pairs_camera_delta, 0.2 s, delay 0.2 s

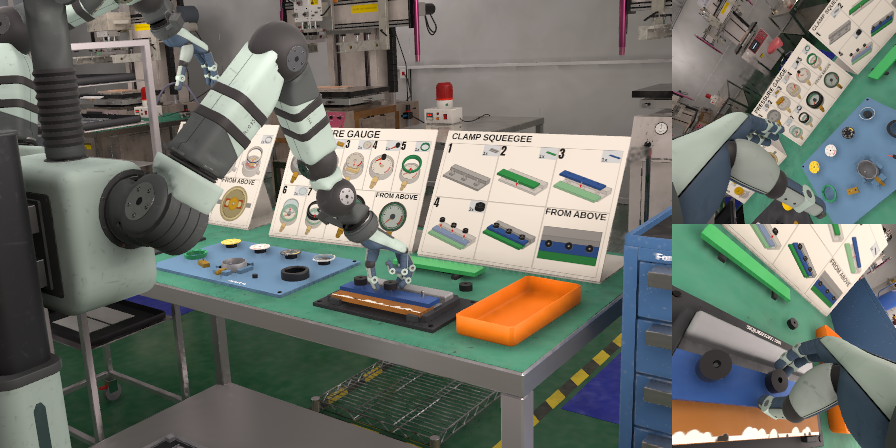R 97 109 1428, 5 97 24, 94 -13 32, 34, tips 13 16 104, 20 63 105, 5 63 105, -8 34 55. L -283 -288 1585, 6 97 24, -64 22 -74, 81, tips 13 10 103, 18 -89 104, 3 -89 105, -11 -90 102. Base. Camera 1298, -6 -97 -24

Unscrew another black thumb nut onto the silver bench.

R: position x=+3 y=-2 z=+2 rotation rx=+3.1 ry=+49.8 rz=+11.8 grip=+1 thumb thumb_x=+0 thumb_y=+0 thumb_z=+0 index index_x=+0 index_y=+0 index_z=+0 middle middle_x=+0 middle_y=+1 middle_z=+0 ring ring_x=+0 ring_y=+0 ring_z=+0 | L: position x=-1 y=+0 z=+0 rotation rx=+0.0 ry=+0.0 rz=-0.1 | base forward=+0 left=+0 turn_left=+0.0
